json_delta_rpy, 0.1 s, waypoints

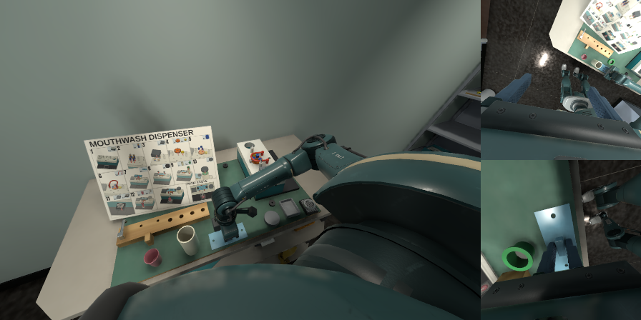R 332 -157 30, 0 0 -100, -97 25 0, 21. L 392 278 620, 0 0 -100, 0 -100 0, 110. Base. Head -35 42. Camera 98 -48 620, 61 -43 -67, -57 -82 0

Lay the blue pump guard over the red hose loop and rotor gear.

{"right": {"position": {"x": -0.1, "y": -0.1, "z": 0.2}, "rotation": {"roll": -0.1, "pitch": -0.3, "yaw": -0.3}, "grip": 0.00}, "base": {"forward": -0.1, "left": 0.0, "turn_left": 0.0}, "head": {"pan": 0.1, "tilt": 0.0}}
